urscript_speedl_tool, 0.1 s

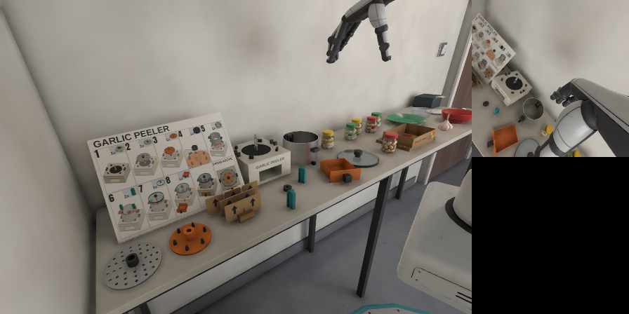R 379 52 793, 0 100 0, -72 0 69, 136, tips 21 -16 175, 30 148 177, 6 149 178, -18 150 173, -40 147 146. Base. Camera 463, -4 42 91, 100 8 0

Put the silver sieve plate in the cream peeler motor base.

speedl(in_tool([0.006, -0.004, 0.087, 0.00, 0.00, 0.00]), a=5)
rq_move(0)
set_thumb([0.000, 0.000, 0.000])
set_index([0.000, 0.000, 0.000])
set_middle([0.000, 0.000, 0.000])
set_ring([0.000, 0.000, 0.000])
set_little([0.000, 0.000, 0.000])
set_base([0.000, 0.000, 0.00])
